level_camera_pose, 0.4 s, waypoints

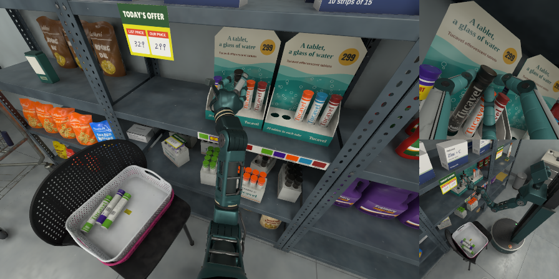R 106 269 590, 46 -30 84, 88 0 -48, 26, tips 0 -33 158, 15 9 154, -12 7 153. Base. Head 9 43. Camera 851, 0 68 74, 100 0 0
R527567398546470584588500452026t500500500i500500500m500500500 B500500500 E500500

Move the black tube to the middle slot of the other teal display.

R527569398546470584588500452011t500507499i499499500m504497498
